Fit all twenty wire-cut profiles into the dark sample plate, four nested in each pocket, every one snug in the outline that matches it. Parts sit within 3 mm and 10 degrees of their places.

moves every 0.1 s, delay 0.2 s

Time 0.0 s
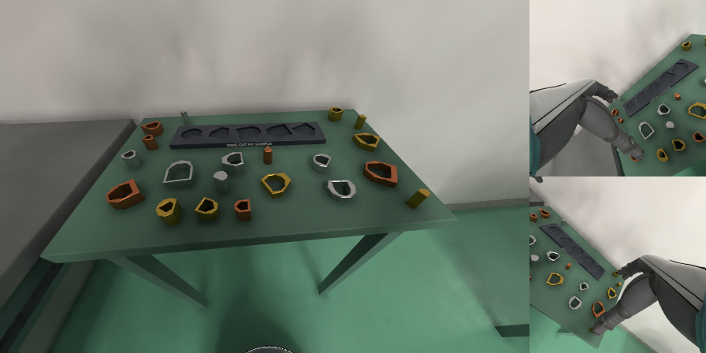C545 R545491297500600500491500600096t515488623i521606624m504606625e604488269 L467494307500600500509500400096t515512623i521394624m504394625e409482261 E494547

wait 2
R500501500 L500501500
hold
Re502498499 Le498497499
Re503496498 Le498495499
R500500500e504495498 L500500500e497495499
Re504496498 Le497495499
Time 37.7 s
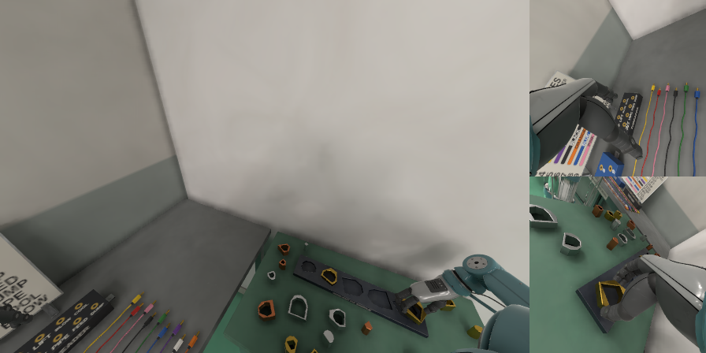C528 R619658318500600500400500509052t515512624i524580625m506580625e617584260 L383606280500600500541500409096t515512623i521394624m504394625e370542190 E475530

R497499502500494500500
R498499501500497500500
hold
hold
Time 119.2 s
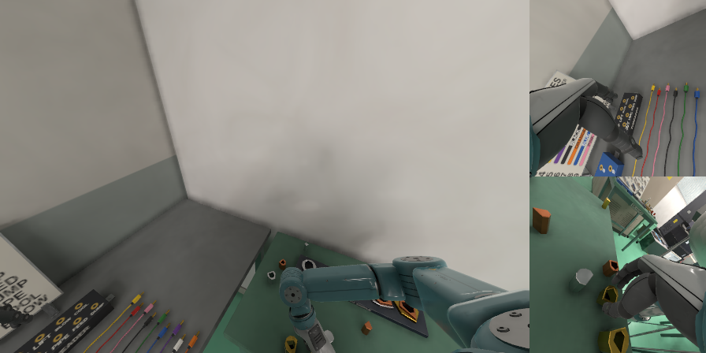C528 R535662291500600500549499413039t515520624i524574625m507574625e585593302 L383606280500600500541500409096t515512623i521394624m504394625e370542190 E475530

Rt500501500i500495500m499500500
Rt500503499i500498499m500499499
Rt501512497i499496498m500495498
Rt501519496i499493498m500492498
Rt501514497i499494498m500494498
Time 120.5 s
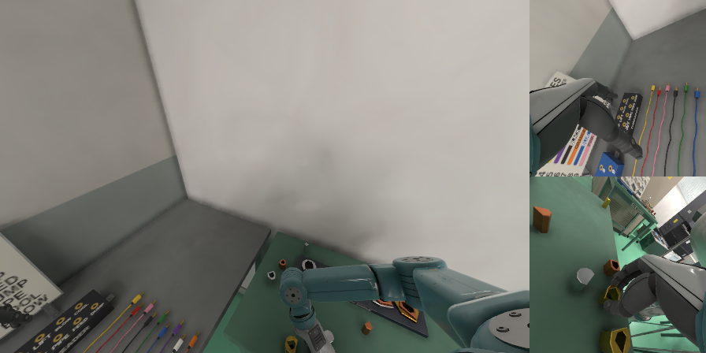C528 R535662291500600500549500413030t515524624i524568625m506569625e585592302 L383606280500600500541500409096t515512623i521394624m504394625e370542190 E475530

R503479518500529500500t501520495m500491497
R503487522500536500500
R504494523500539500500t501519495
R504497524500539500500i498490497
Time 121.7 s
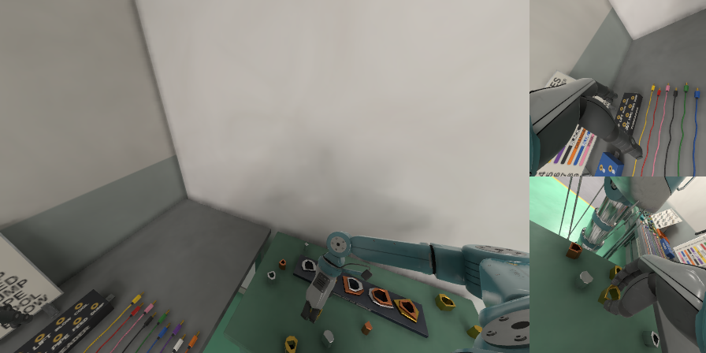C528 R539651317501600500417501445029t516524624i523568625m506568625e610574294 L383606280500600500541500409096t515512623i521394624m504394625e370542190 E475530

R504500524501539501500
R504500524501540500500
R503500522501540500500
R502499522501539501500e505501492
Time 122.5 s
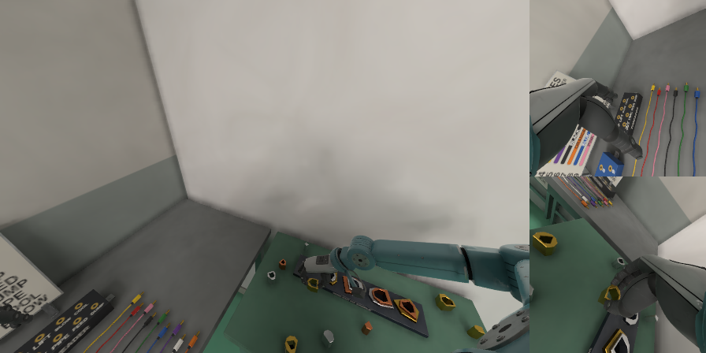C528 R542651335501600500412501547029t516524624i523568625m506568625e616570288 L383606280500600500541500409096t515512623i521394624m504394625e370542190 E475530

R504500524502541500500e482542483
R504500525501540500500e474544486
R504500524501540499500e467543491
R503501523501538499500e463538497
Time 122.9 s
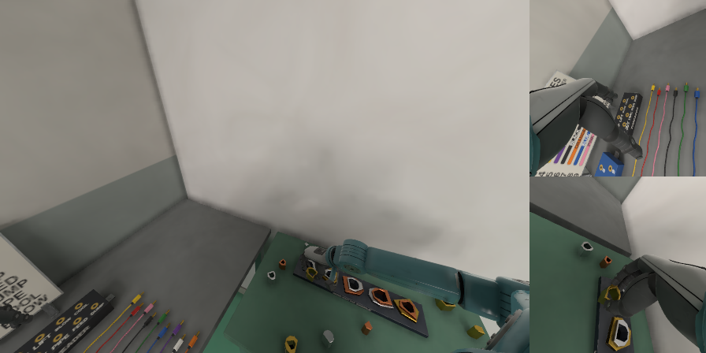C528 R544651347500600501459500591029t516524624i523568625m506568625e609588280 L383606280500600500541500409096t515512623i521394624m504394625e370542190 E475530

R502502520501534499500e463531501
R502503516501528499500e468523504
R501504511501520499500
R500505507501512499500
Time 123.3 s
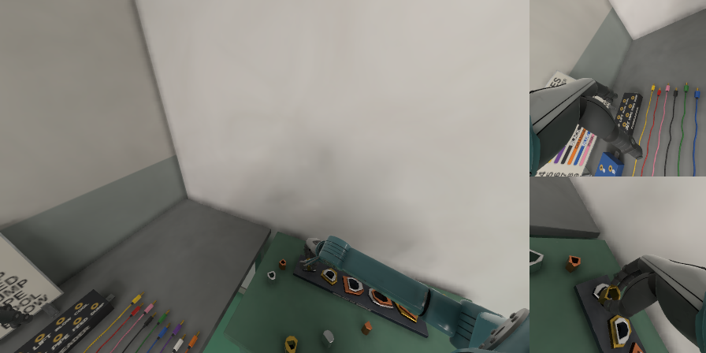C528 R545651355501600501504499600029t516524624i523568625m506568625e598599279 L383606280500600500541500409096t515512623i521394624m504394625e370542190 E475530

R500504503500506499500
R500503501
R499501500500501500500
hold
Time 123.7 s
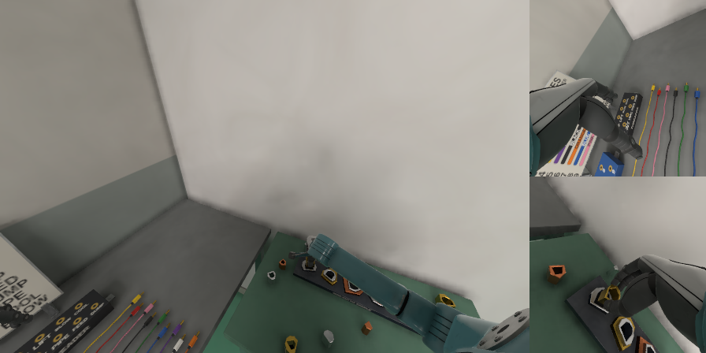C528 R546653358502600501525499597029t516524624i523568625m506568625e590604281 L383606280500600500541500409096t515512623i521394624m504394625e370542190 E475530

hold
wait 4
R501504501500499500500
R501507501499498500500
R501508501
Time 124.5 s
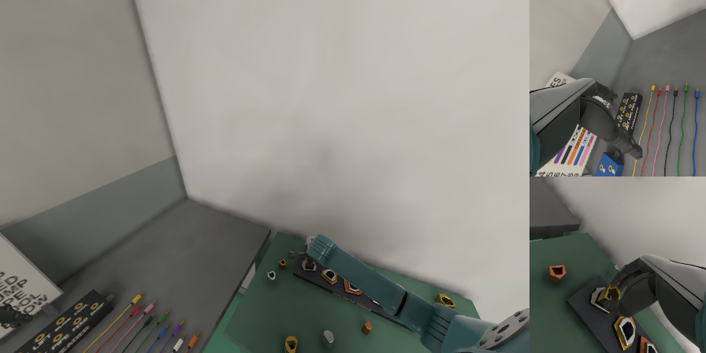C528 R546654358502600501526498597029t516524624i523568625m506568625e590604281 L383606280500600500541500409096t515512623i521394624m504394625e370542190 E475530

R500505501
R499503500500499500500
R499501500t500519495i499491498m500490496
R500501499500501500500
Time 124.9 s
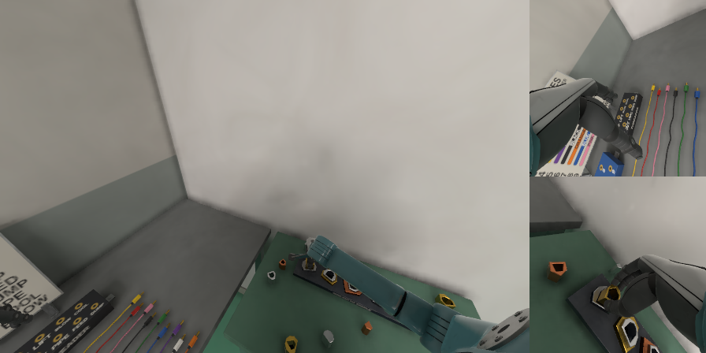C528 R546657359502600500524500597029t516524624i523568625m506568625e589605281 L383606280500600500541500409096t515512623i521394624m504394625e370542190 E475530

R500501499500503500500
R500501499500501500500
R501501500500499500500
R501501501500498500500
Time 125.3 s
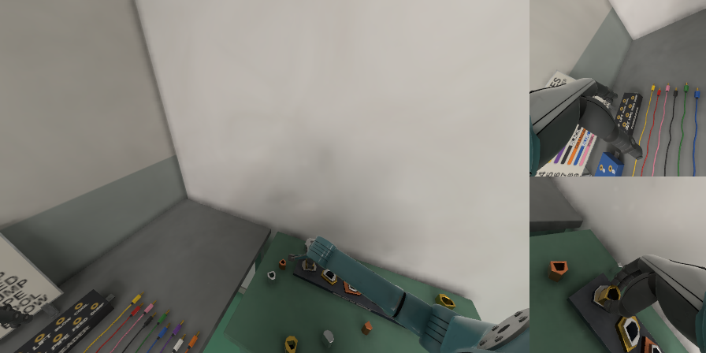C528 R546657359502600500525499597029t515524624i524568625m506568625e589605280 L383606280500600500541500409096t515512623i521394624m504394625e370542190 E475530

R500501501500498499500
hold
R500501500500501500500
hold
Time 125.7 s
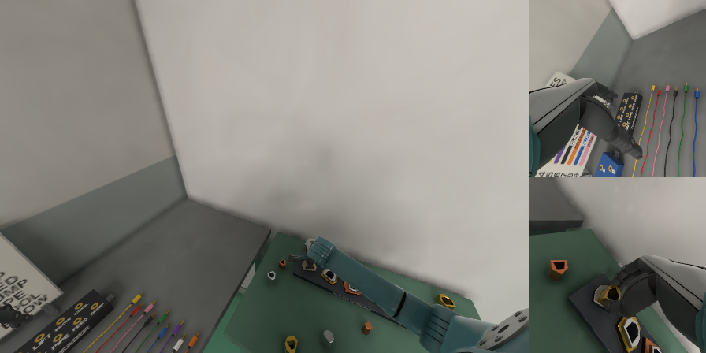C528 R546658359502600500523499597029t515524624i524568625m506568625e589605281 L383606280500600500541500409096t515512623i521394624m504394625e370542190 E475530

hold
hold
R500503500
R500506500
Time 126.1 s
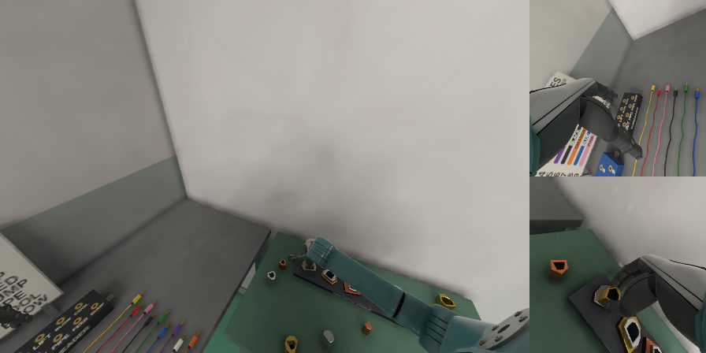C528 R546658359502600500524499597029t515524624i524568625m506568625e589605280 L383606280500600500541500409096t515512623i521394624m504394625e370542190 E475530

R500506500
R500504500
hold
hold
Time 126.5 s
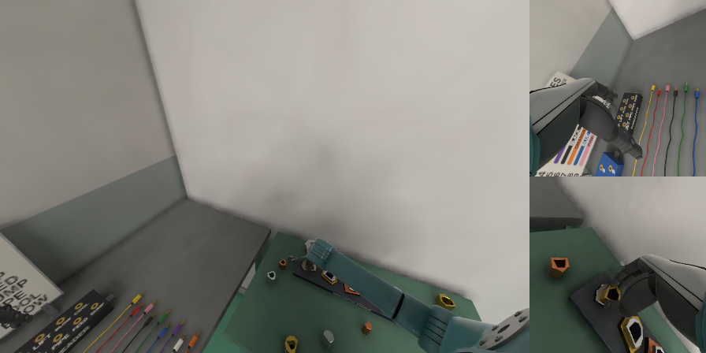C528 R546660359502600500524499597029t515524624i524568625m506568625e588605280 L383606280500600500541500409096t515512623i521394624m504394625e370542190 E475530

hold
Rt500509498i500495499m500495498
R500499500t500501500i500499500m500499500
Rt500499500i500501500m500501500
Rt500499500i500502500m500502500
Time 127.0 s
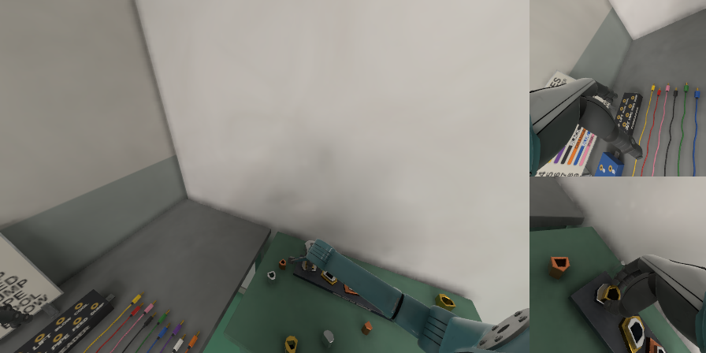C528 R546660359502600500524499597031t515523624i524568625m506569625e588605280 L383606280500600500541500409096t515512623i521394624m504394625e370542190 E475530

Rt500499500i500503500m500502500
Rt500498500i500503500m500503500
Rt500494500i500507500m500506500
Rt500495500
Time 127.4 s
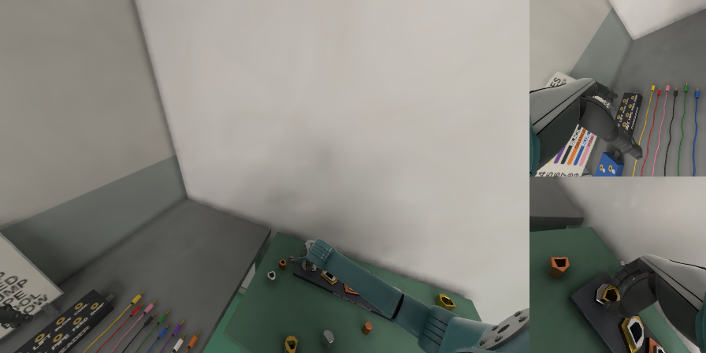C528 R546660359502600500524499597035t515521624i524572626m506571625e588605280 L383606280500600500541500409096t515512623i521394624m504394625e370542190 E475530

Rm500504500
hold
R500497500
R499492500
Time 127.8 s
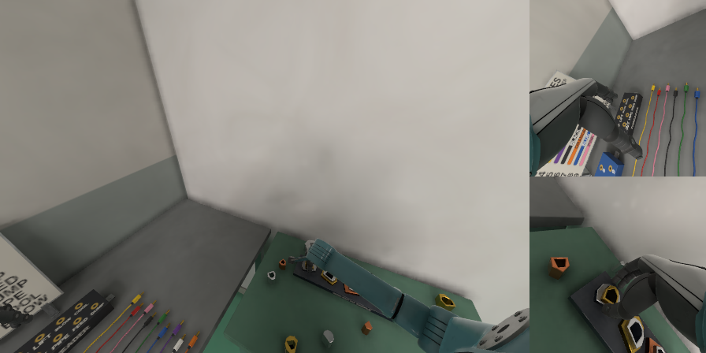C528 R546660359502600500524499597045t515517624i524577626m506577625e588605280 L383606280500600500541500409096t515512623i521394624m504394625e370542190 E475530

R495488498500498500500
R489487496500494500500
R478489493500489500500
R467494490500484500500
